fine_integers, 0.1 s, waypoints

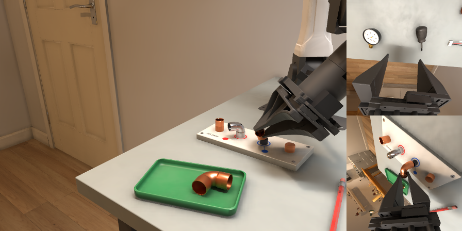R 284 -273 50, 44 -50 -74, -49 56 -67, 16. L 399 298 117, -2 2 -100, 1 100 2, 75. Camera 736 -18 281, -64 -67 -37, -71 70 -5
28374,-27310,4988,-9604,25449,-9737,1624,39873,29798,11732,-206,-31225,-330,7500

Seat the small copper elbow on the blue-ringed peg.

28104,-26850,4884,-9512,24793,-10610,640,39881,29771,11735,-218,-31227,-330,7500
